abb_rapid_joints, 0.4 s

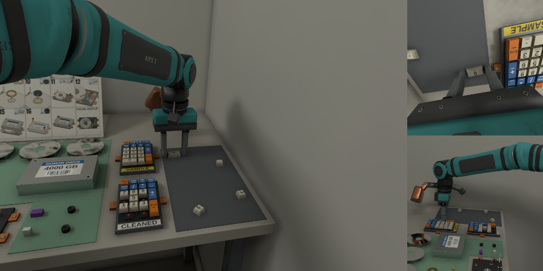R joints -19 11 96 0 73 -34, 719 228 16, 0 0 -100, -80 60 0, 44. Camera 255 -191 379, 74 51 -45, 60 -80 7
MoveAbsJ [-19.0,10.9,96.5,0.1,72.5,-34.2], vmax, fine, tool0;
g_MoveTo 44.3;

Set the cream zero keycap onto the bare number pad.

MoveAbsJ [-19.1,10.9,96.7,0.1,72.3,-34.1], vmax, fine, tool0;
g_MoveTo 4.3;
